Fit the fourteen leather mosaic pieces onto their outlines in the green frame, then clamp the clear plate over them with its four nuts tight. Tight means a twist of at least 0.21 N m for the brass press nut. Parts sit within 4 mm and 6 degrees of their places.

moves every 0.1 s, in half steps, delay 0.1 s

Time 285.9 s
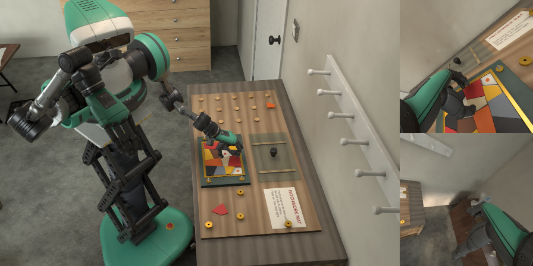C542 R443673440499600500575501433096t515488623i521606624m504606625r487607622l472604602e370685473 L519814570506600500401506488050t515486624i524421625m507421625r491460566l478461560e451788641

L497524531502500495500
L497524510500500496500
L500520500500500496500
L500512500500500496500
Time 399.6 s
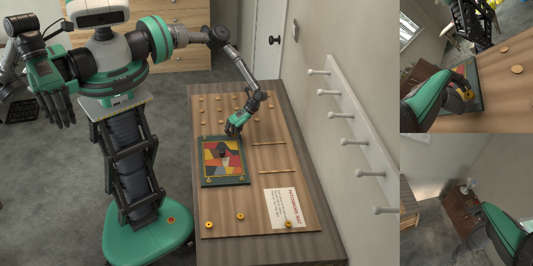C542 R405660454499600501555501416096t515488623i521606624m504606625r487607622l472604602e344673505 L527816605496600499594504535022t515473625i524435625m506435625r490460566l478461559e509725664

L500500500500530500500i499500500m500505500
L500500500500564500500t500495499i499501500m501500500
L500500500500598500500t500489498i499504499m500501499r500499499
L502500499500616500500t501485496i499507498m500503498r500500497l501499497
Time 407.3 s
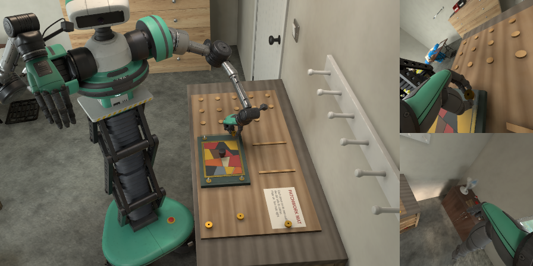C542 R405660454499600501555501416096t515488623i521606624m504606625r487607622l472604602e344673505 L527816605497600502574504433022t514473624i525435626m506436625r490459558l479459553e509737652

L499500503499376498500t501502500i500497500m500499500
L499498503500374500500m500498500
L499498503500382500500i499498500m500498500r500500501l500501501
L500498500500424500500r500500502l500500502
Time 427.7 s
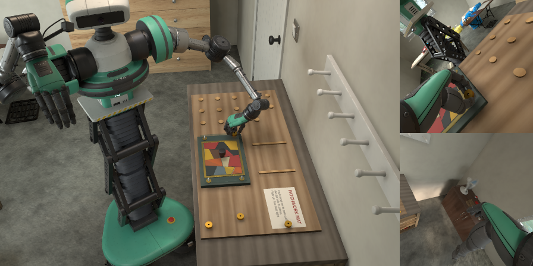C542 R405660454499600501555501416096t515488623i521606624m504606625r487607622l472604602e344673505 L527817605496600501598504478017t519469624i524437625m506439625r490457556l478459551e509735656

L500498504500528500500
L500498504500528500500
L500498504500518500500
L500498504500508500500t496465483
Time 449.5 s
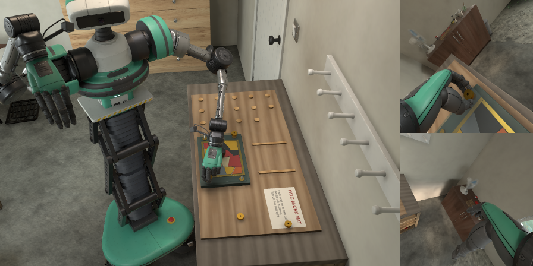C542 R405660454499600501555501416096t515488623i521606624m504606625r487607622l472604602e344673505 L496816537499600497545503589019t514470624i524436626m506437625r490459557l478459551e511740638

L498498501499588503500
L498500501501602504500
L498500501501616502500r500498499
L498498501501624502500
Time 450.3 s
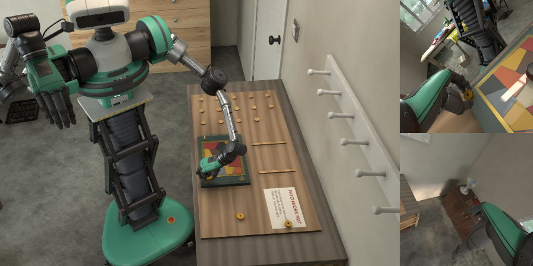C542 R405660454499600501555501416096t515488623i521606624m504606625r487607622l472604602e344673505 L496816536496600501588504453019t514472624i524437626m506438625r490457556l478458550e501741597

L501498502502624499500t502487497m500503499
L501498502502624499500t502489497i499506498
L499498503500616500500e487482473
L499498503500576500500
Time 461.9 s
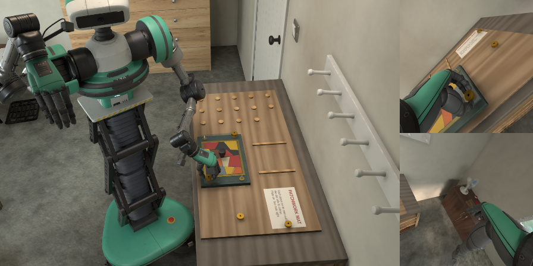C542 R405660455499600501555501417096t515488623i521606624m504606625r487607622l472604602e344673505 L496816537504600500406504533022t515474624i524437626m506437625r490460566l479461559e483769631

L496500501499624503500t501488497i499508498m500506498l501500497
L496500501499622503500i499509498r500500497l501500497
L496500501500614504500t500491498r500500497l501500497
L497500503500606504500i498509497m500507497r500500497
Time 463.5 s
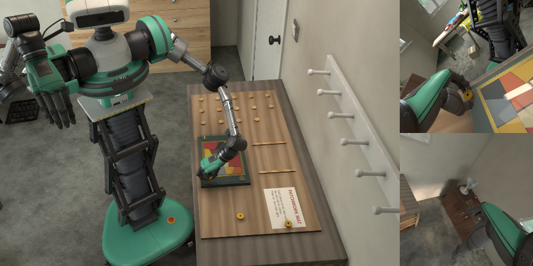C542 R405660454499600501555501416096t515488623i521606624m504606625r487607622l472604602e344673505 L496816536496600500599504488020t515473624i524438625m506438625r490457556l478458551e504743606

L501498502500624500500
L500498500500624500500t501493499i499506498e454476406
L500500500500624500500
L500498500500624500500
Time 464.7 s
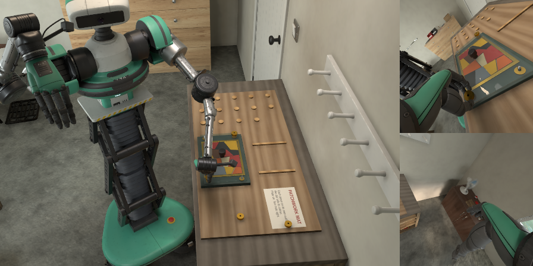C542 R405660454499600501555501416096t515488623i521606624m504606625r487607622l472604602e344673505 L496816537499600505515505401021t515474624i524438626m506438625r490457556l478458551e494738585

L500500500499400498500t501501500i499498500m500499500e514506518
L503500501499378498500t501502500i500498500m500498500
L503500501500376500500i500498500
L503500501500374500500t500501500
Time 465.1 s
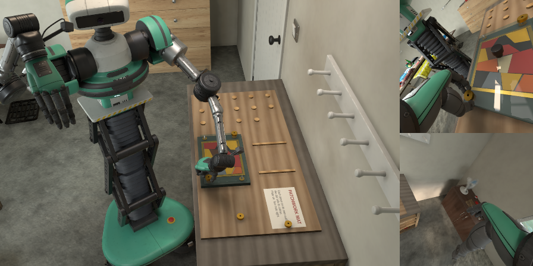C542 R405660454499600501555501416096t515488623i521606624m504606625r487607622l472604602e344673505 L496816537497600503586504450026t515476624i524435626m506436625r490457556l478458551e498741593

L501500502499374498500t500498500i500498500m500498500r500501501l500500501e551516615
L501498504499374498500i500498500m500497500r500501502
L500498504497374499500m500498499
L499498503497374499500i500499500r500500502l500500501
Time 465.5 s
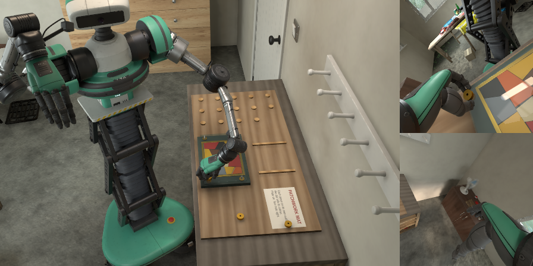C542 R405660454499600501555501416096t515488623i521606624m504606625r487607622l472604602e344673505 L496816537497600500593503536027t516474624i524433626m506433625r490458558l478458552e508743617

L498498501497378499500i500499500l500500501e522482618
L498498501497394499500r500500502l500500501
L496498501498410501500l500500501
L494498502498420501500l500500501e499492552
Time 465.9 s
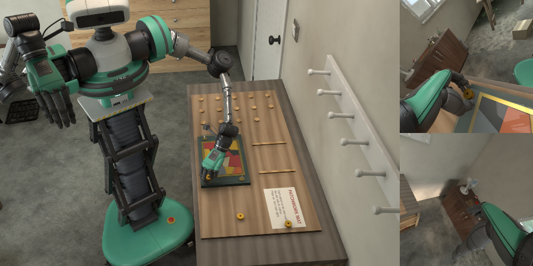C542 R405660455499600501555501416096t515488623i521606624m504606625r487607622l472604602e344673505 L496816537498600498552503585027t516474624i524432626m506432625r490458559l477458553e511740636

L496498500497422499500r500501503l500500501e482518546
L496498500499424498500m500500501r500502503l501502503e469540541
L496498500500422500500r500501503
L497500499499412498500l501501503
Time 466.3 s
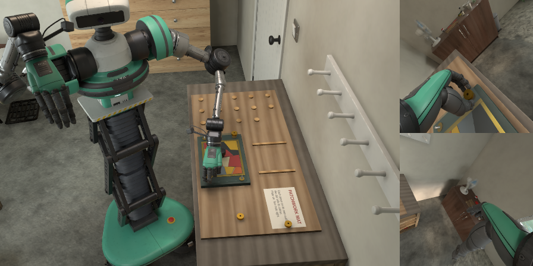C542 R405660454499600501555501416096t515488623i521606624m504606625r487607622l472604602e344673505 L496816537499600497500503600027t516474624i524432626m506432625r490459563l478460556e506745644

L499500498499398498500r500500502
L499498498501386497500m501500500
L500498500501378497500r500500502l500500501
L500500500500374496500
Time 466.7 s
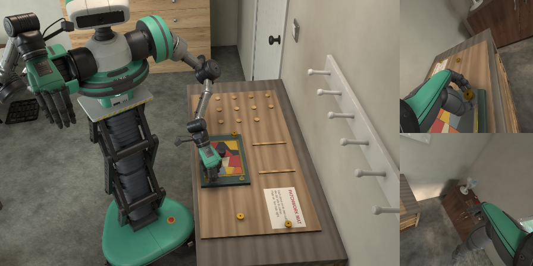C542 R405660455499600501555501416096t515488623i521606624m504606625r487607622l472604602e344673505 L496816537501600497431503572027t516474624i524432626m506432626r490459565l478460558e493761641

L500502500503374497500l500500501
L497500499504374499500e411550387
L499498498504374499500
L497498499503396497500l501501501
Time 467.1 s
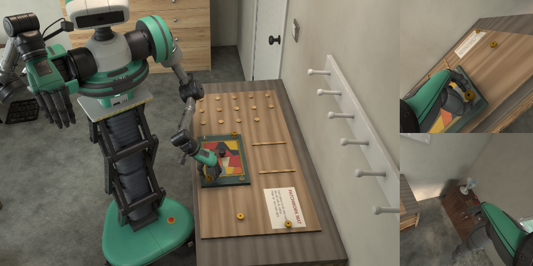C542 R405660454499600501555501416096t515488623i521606624m504606625r487607622l472604602e344673505 L496816537503600499400503491028t515475624i524432626m507432626r490459566l478460559e474773621

L496500500504442499500
hold
hold
hold
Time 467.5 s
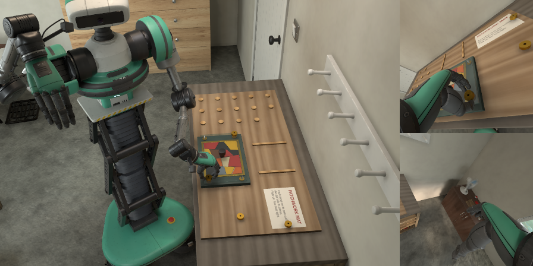C542 R405660454499600501555501416096t515488623i521606624m504606625r487607622l472604602e344673505 L496816537504600501406504466028t515475624i524432626m507432626r490459566l479461559e469773614

L498500501500502500500t500500501i500506500m500506500
L497500499500506500500t499500500
L497500499500516500500i500506500m500506500
L499500498500532500500t500498499i500502499m500501499
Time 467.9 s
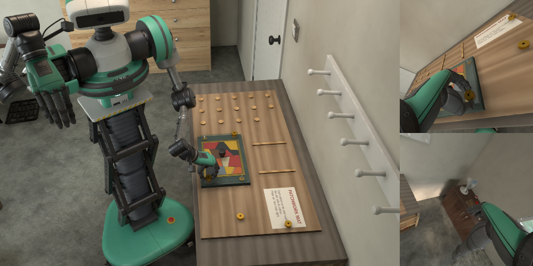C542 R405660454499600501555501416096t515488623i521606624m504606625r487607622l472604602e344673505 L496816537504600501404504474023t515475624i524437626m507437626r490459566l479461559e470773615

L500500500501566502500t500493499i499504499m500503498e545494564
L498500501499602503500t501489498i499506498m499505498r500500497l500500498
L497500503499620503500t501486497i499507498m499507497
L497500503499624503500t501489498m500506498r500500497l501500497e588444602
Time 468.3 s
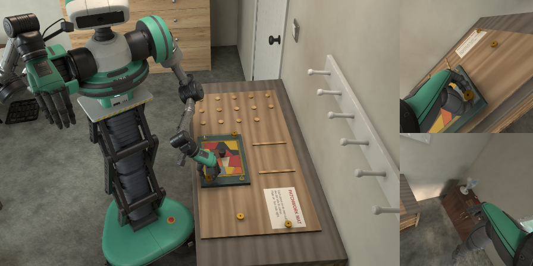C542 R405660455499600501555501417096t515488623i521606624m504606625r487607622l472604602e344673505 L496816537504600499410504543020t515472624i524436626m506438625r490459563l479461558e482770631

L498500501499624503500t500489497i499509497r500500497
L498500501499622503500l501499497
L496500501499614503500r500500497
L497500503499606503500l500500498
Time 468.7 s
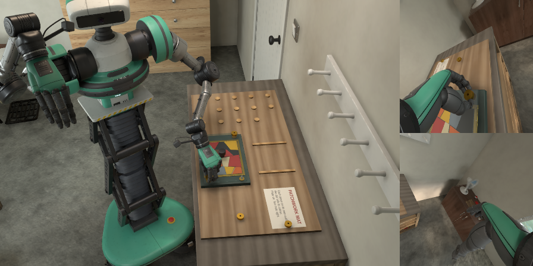C542 R405660454499600501555501416096t515488623i521606624m504606625r487607622l472604602e344673505 L496816537502600497472503596020t514472624i524437625m507437625r490459560l479460554e499754644

L497500503500596504500m499507497r500499497l500500498
L499500503500584504500e548438479
L501500502499576503500
L501500504499576503500t503489498i498508498r499499498l500499499
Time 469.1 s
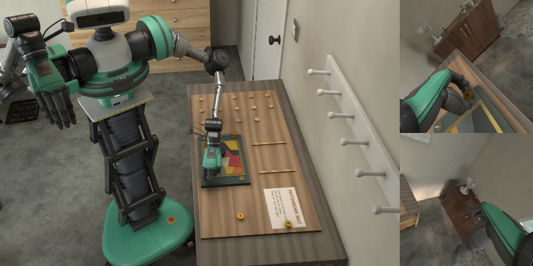C542 R405660454499600501555501416096t515488623i521606624m504606625r487607622l472604602e344673505 L496816536500600497524503597019t514472624i524437625m506437625r490459558l479460553e509742641

L501500502501580502500
L501500502501584502500
L501500502501592504500t502490497r500499499l500499499
L501500502501606504500
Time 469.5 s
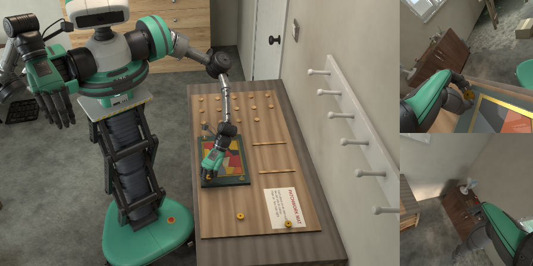C542 R405660454499600501555501416096t515488623i521606624m504606625r487607622l472604602e343673505 L496816536498600498574503567019t515471624i524436626m505437625r490458556l478459552e509744631

L500500500499618503500
L500500500499624503500
L498500501501624502500e471482367
L498500501500624500500t501489497m501505498
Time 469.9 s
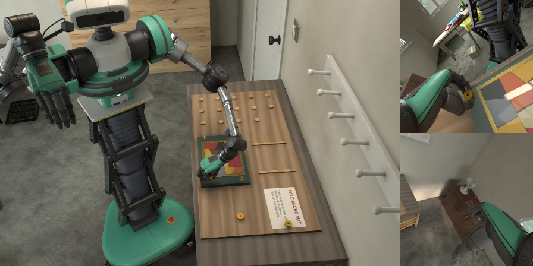C542 R405660454499600501555501416096t515488623i521606624m504606625r487607622l472604602e344673505 L496816536496600501597504477020t515473624i523437626m505439625r490457556l478458551e504744606

L500498500500624500500
L500498500500624500500t500489498i499507498m501503500
L500498500500612500500t500488497m500504499e465478434
L500498500500582500500
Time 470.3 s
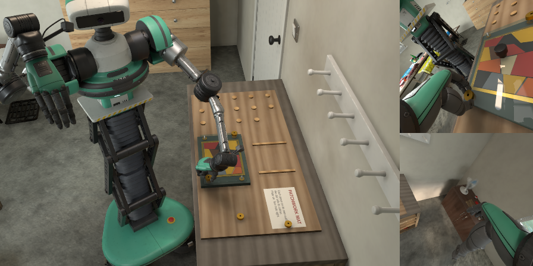C542 R405660454499600501555501417096t515488623i521606624m504606625r487607622l472604602e344673505 L496816537498600503550504413020t515473624i524437626m506438625r490457556l478458551e495740588

L500500500502554499500
L500500500500542500500t500492498i499506498m500503499
L500500500500542500500
L498500501500542500500
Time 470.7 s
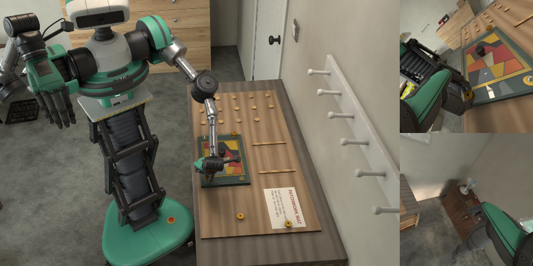C542 R405660454499600501555501416096t515488623i521606624m504606625r487607622l472604602e344673505 L496816537499600504520504402020t515473624i524437626m506438626r490457556l478458551e494738585

L498498501500534500500
L500498500500518500500
L500500500
hold
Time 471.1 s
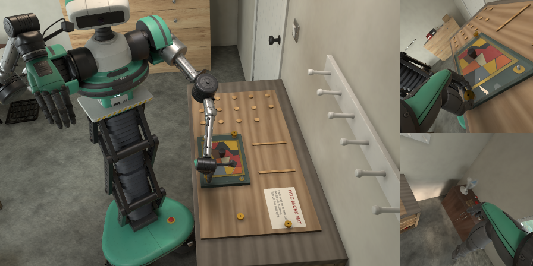C542 R405660454499600501555501416096t515488623i521606624m504606625r487607622l472604602e344673505 L496816537500600504508504400020t515473624i524437626m506438626r490457556l478458551e494738585

L498500501500500500500
L500498500500498500500t499495499i500504499m500502499
L500498500500488500500t500499500i500501500m500501500
L500500500500468500500t500501500i500499500m500499500
L500500500500432500500t500501500i499498500m500498500
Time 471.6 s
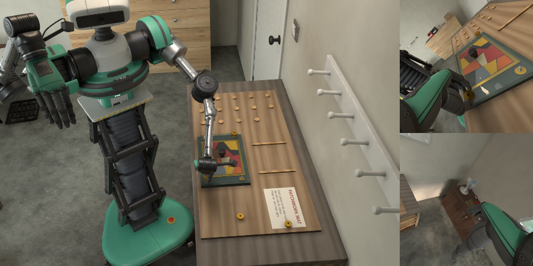C542 R405660454499600501555501416096t515488623i521606624m504606625r487607622l472604602e344673505 L496816537499600504518504402022t515474624i524436626m506437626r490457556l478458551e494738585

L500500500500402500500t501502500i500498500m500498500
L503500501500388500500t501502500i500498500m500498500e526510539
L503500503501386497500
L501500504501386497500t500500499i500498500m500498500
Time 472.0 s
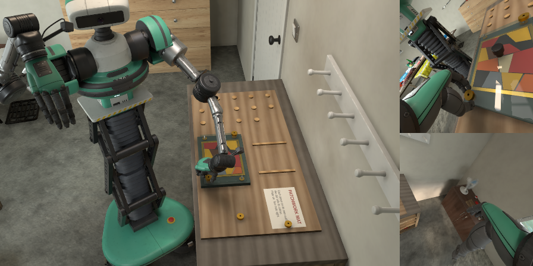C542 R405660454499600501555501416096t515488623i521606624m504606625r487607622l472604602e344673505 L496816536497600503585504448027t516476624i524434626m506435626r490457556l478458551e498741592

L499500503500386500500t500498500i500498500m500497500r500503503l500501501
L501498502498386501500r500502506l501502505e544512616
L501498502497386499500r500501505l500501504
L499498503499386498500r500500503l500501503
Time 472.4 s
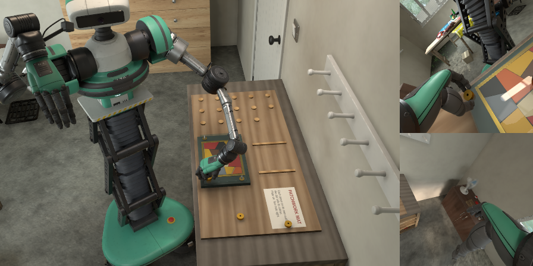C542 R405660454499600501555501416096t515488623i521606624m504606625r487607622l472604602e344673505 L496816536497600500596503526027t516474624i524432626m506432626r490459561l478460555e507744614

L497498503500388500500r500500502l501502503
L499498503497392499500t499500500r500500502l501501503
L498500501497398499500r500500502e514474583
L496498501497408499500r500500502
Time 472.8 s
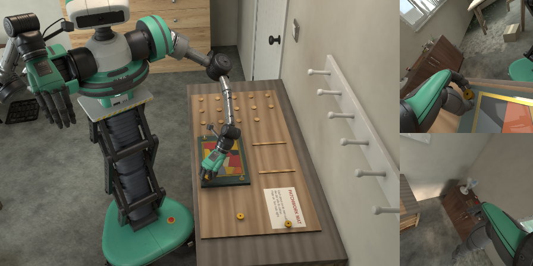C542 R405660455499600501555501416096t515488623i521606624m504606625r487607622l472604602e344673505 L497816537498600498552503585027t515474624i524432626m506432626r490460564l479461558e510741634

L494498500499418498500r500500502l500500501e494500550
L491498499500422500500r500500502l500500501e471536546
L493500499498418501500l500500501e454560540
L497500499499414498500
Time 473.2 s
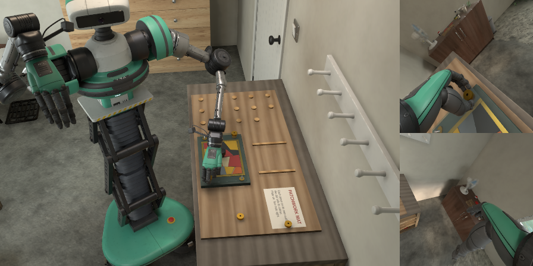C542 R405660454499600501555501416096t515488623i521606624m504606625r487607622l472604602e344673505 L496816537499600497505503600027t515474624i524432626m506432626r490460566l478461559e506746644

L500500500500406496500
L501498497500396496500
L499498498499414496500
L499498498499456498500
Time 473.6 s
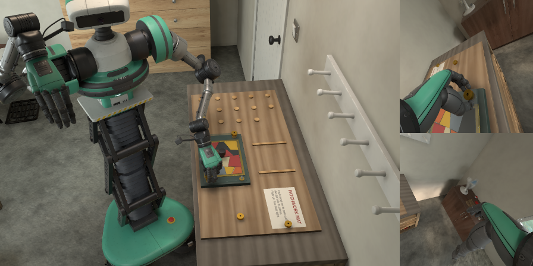C542 R405660454499600501555501416096t515488623i521606624m504606625r487607622l472604602e344673505 L496816537502600496440504580027t515474624i524432626m506432626r490460566l478461559e494760644

L500498500501488497500
hold
L499500503500500500500
hold
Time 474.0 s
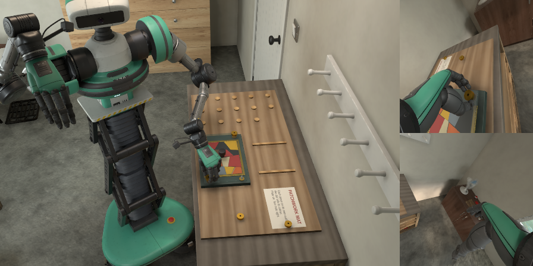C542 R405660454499600501555501416096t515488623i521606624m504606625r487607622l472604602e344673505 L496816537502600497439504579027t515474624i524432626m506432626r490460566l478461559e492761643

Li500502499m500502499
L500500500500502500500t500495500i500507499m500506499
L500500500500504500500i500506500
L500502500500512500500i500502500m499500500
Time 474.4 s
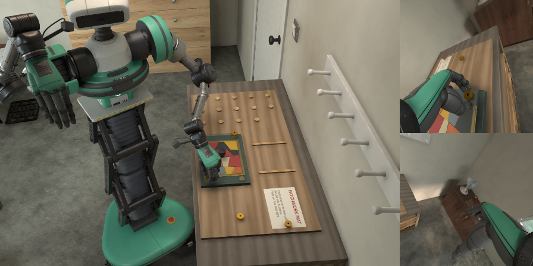C542 R405660454499600501555501416096t515488623i521606624m504606625r487607622l472604602e344673505 L496816536502600497441504580022t515472625i524436626m506435626r490460566l478461559e493761643

L499502503500522500500m500501499
L499502503500548500500t501492498i499502499m500504499r500500498l501499499
L499500503503580501500t501490497i499505498m500506498r500500497l501500497
L501500502501598502500r500500497l501500497
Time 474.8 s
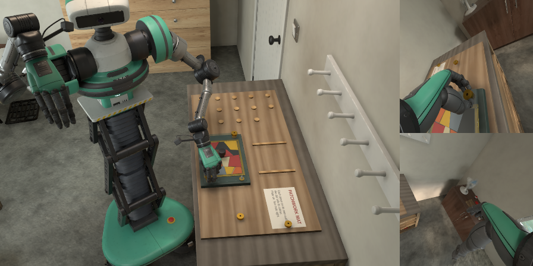C542 R405660454499600501555501416096t515488623i521606624m504606625r487607622l472604602e344673505 L495816537501600497478503598019t516469624i524436625m506434625r490460564l479461557e499754645

L503500501499594503500m500507497r500500497l501500497
L503498501499584503500t499490497i499505498r500500497
L503498501499580503500i499505499r500500497l500500498
L503498501499580503500r500500497l500500498
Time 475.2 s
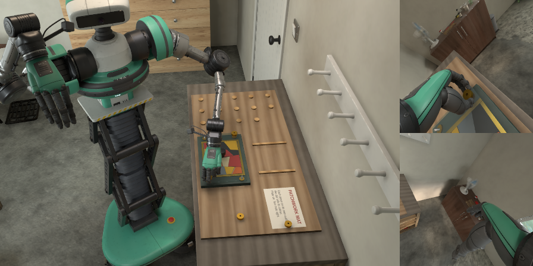C542 R405660454499600501555501416096t515488623i521606624m504606625r487607622l472604602e344673505 L496816537499600497537503593019t516470624i524436625m506435625r490460560l479461555e508743641

L502498499499582503500l500500498
L502498499499588503500r500499497l500499498
L501498497499604503500
L499498498499620503500
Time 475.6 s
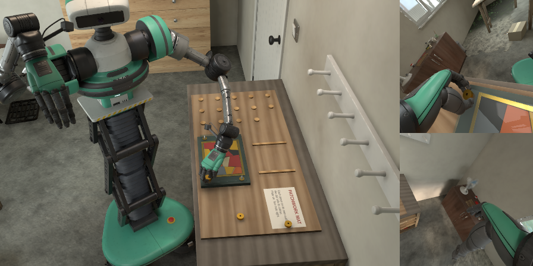C542 R405660455499600501555501416096t515488623i521606624m504606625r487607622l472604602e344673505 L496816537497600498581503559019t516470624i524436625m506435625r490459557l479460552e508746629

L499498496501628502500r499499499l500499499
L497498497501628502500e474484360
L497498497501628502500
L497498497501628502500t498489497r500498499l500499499
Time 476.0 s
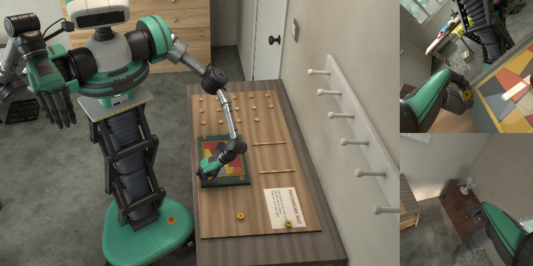C542 R405660454499600501555501416096t515488623i521606624m504606625r487607622l472604602e344673505 L496816537496600501593504463019t518470624i524437625m506436625r490458557l478459551e502744603

L495498498501628502500e451474395
L495496498500628500500t492489497m500505499
L494496496500628500500
L492496497502618499500
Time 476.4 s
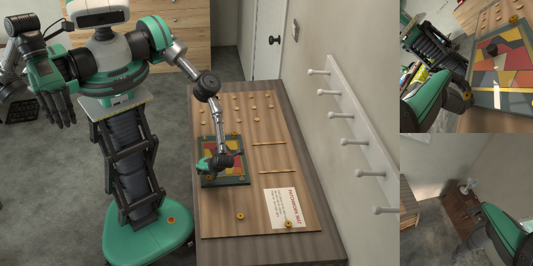C542 R405660454499600501555501416096t515488623i521606624m504606625r487607622l472604602e344673505 L497816537498600502540503408018t519470624i523438625m506436625r490457556l478458551e495740587

L491498499503574501500
L488498498503530501500t491490497i500501500m500506498
hold
hold
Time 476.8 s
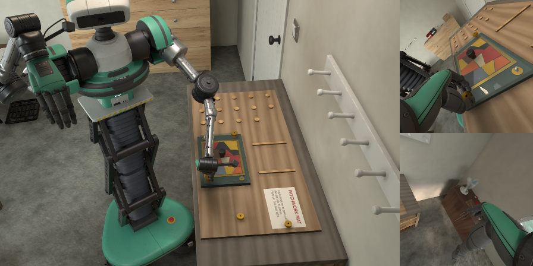C542 R405660454499600501555501416096t515488623i521606624m504606625r487607622l472604602e344673505 L497816537500600504509504401016t521469624i523440624m506436625r490457556l478458551e494739585

L496498501500500500500
Li501500500
Li500501499
hold
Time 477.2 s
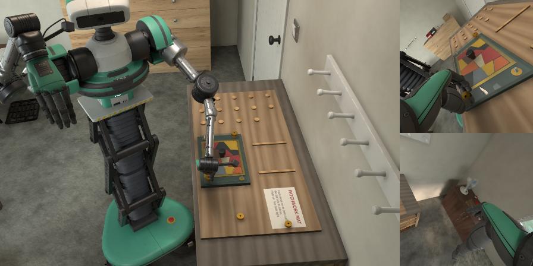C542 R405660454499600501555501416096t515488623i521606624m504606625r487607622l472604602e344673505 L498816537500600504510504401015t519469624i523441624m506436625r490457556l478458551e494739586

Lt493493498m500504498
L488498498501496502500t497497499m500502499
L484498498501484502500t500501500i500499501m500499500e500492494
L485498500500452500500i501498501m500499500e502496499
L488498498499418498500t498502500i500497500m500498500e506504510
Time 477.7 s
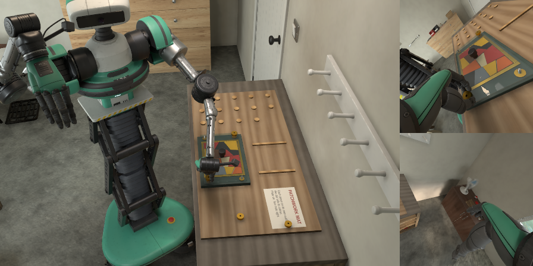C542 R405660454499600501555501416096t515488623i521606624m504606625r487607622l472604602e344673505 L496816537499600504525504403019t522471624i524439625m506434625r490457556l478458551e494738585

L494498500500400500500t497502500i500498500m500498500e517510526
L498500501500396500500i500499500
L501500502500394500500i500499500
L501500502500394500500t499499499
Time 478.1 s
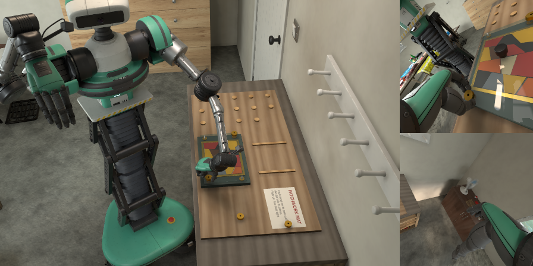C542 R405660454499600501555501416096t515488623i521606624m504606625r487607622l472604602e344673505 L495816536497600502583504444025t519474624i524436625m506432625r490457556l478458551e499741593

L501498502500396500500
L499498503500400500500t500498499
L499498503500432500500t500498500
Lt500498500
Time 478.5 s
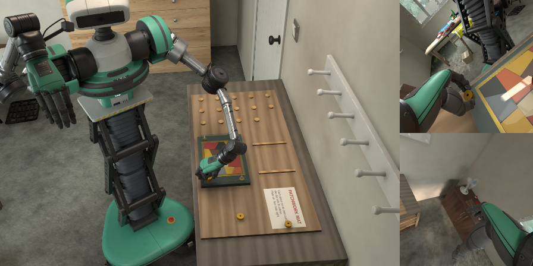C542 R405660455499600501555501416096t515488623i521606624m504606625r487607622l472604602e344673505 L496816537496600500600504508024t518473624i524435625m506432625r490457556l478458551e506744611

L497498499t500499500
hold
hold
hold
